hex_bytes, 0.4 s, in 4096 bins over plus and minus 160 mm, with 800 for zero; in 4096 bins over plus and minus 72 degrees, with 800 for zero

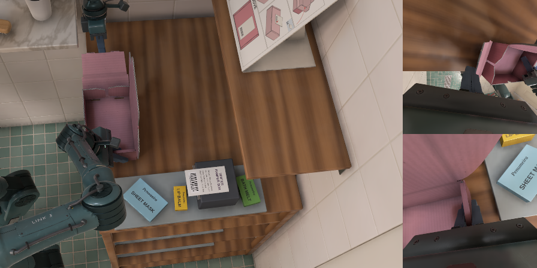R -79 1369 530, 60 79 9, 15 0 -99, 9. L -160 1301 847, 11 92 -38, 13 -39 -91, 0. Base. Camera 2156, 10 91 41, 99 -11 0

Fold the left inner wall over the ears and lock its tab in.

800800800800800800F2180EA2976480D877819B0F800800800
